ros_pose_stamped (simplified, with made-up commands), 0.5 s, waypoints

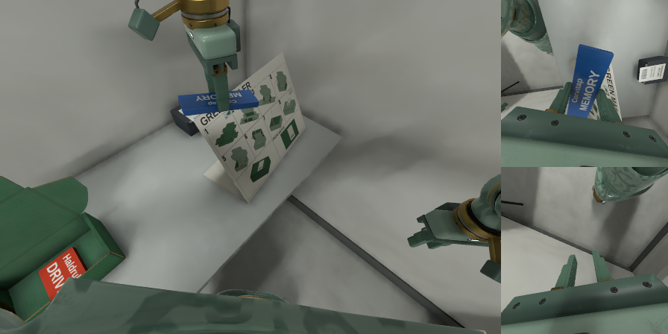R 297 -370 108, 0 0 -100, -1 100 0, 30. L 456 103 343, 1 -1 -100, 86 51 0, 46. Base. Head 6 54. Camera 139 8 561, 58 6 -81, 11 -99 0
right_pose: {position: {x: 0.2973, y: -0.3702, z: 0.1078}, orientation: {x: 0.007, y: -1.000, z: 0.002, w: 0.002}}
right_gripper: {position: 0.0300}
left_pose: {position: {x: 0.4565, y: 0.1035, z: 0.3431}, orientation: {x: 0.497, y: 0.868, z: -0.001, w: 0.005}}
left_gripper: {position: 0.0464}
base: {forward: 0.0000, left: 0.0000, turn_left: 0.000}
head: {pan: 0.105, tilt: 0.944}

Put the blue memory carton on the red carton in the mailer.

right_pose: {position: {x: 0.2978, y: -0.3706, z: 0.1075}, orientation: {x: 0.007, y: -1.000, z: 0.001, w: 0.002}}
left_pose: {position: {x: 0.4569, y: 0.1032, z: 0.3430}, orientation: {x: 0.497, y: 0.868, z: 0.000, w: 0.004}}
left_gripper: {position: 0.0377}
base: {forward: -0.0582, left: 0.0334, turn_left: 0.064}
